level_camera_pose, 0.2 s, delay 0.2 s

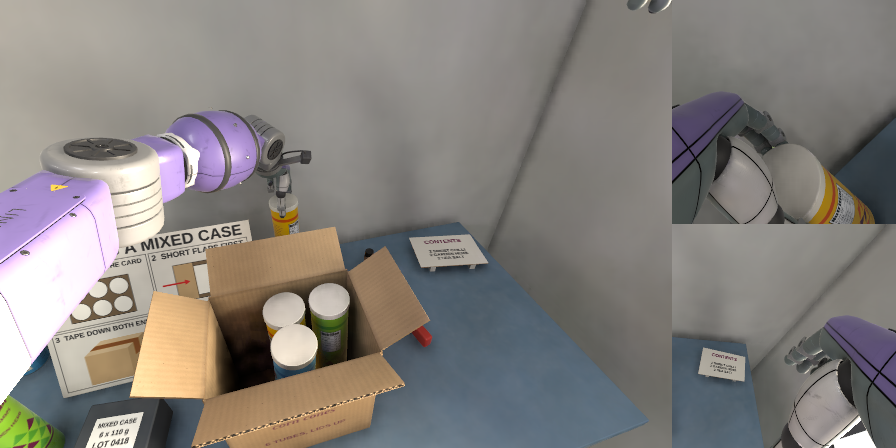R 253 11 285, 0 100 0, 34 0 94, 96, tips 15 -12 123, 21 106 124, 4 106 125, -13 107 122. L -127 432 635, 0 100 -6, 5 -6 -100, 62, tips 15 -6 125, 24 -83 125, 7 -83 125, -10 -40 62. Base. Head 20 38. Camera 679, 0 62 79, 100 0 0
R563503321500600500534500594096t500500500i500500500m500500500r500500500 L468608409500600494505494400062t500500500i500500500m500500500r500500500 B500500500 E500500

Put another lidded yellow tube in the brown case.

L470585405500600494504494400048t500487499i499506499m500507499r500499496
